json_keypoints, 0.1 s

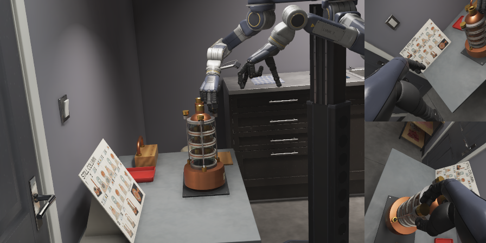R 401 -175 332, -1 -1 -100, 80 60 -2, 32, tips 15 23 124, 24 70 125, 6 70 125, -10 40 66, -21 39 60. L 513 228 491, 0 0 -100, -64 77 0, 96, tips 15 12 123, 24 -106 124, 6 -106 125, -10 -41 66, -21 -39 60. Base. Camera 1533 1309 753, -53 -81 -24, -83 56 -8
{"right": {"points": [402.3, -173.0, 452.0, 380.1, -190.2, 332.5, 421.6, -159.4, 331.6], "thumb": [15.3, 23.5, 124.3], "index": [23.8, 69.8, 125.3], "middle": [6.4, 70.4, 125.4], "ring": [-9.6, 40.1, 65.9], "little": [-21.3, 38.9, 59.5]}, "left": {"points": [513.5, 228.2, 611.3, 476.2, 272.8, 491.4, 550.5, 183.6, 491.3], "thumb": [15.4, 12.2, 123.1], "index": [23.9, -106.4, 124.1], "middle": [5.9, -105.9, 125.4], "ring": [-10.3, -40.6, 65.9], "little": [-21.2, -38.9, 59.7]}, "base": [0.0, 0.0, 0.000]}

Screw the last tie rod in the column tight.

{"right": {"points": [404.1, -174.2, 453.5, 389.3, -196.0, 333.7, 417.4, -153.2, 333.4], "thumb": [15.4, 23.2, 124.4], "index": [23.6, 70.0, 125.3], "middle": [6.4, 69.5, 125.3], "ring": [-9.6, 40.0, 65.8], "little": [-21.2, 38.8, 59.7]}, "left": {"points": [514.1, 228.6, 611.1, 476.8, 273.1, 491.1, 551.0, 184.0, 491.0], "thumb": [15.4, 12.1, 122.4], "index": [23.9, -106.7, 123.7], "middle": [5.9, -105.7, 125.3], "ring": [-10.4, -40.6, 65.3], "little": [-20.9, -39.2, 59.6]}, "base": [-0.1, 0.2, 0.000]}
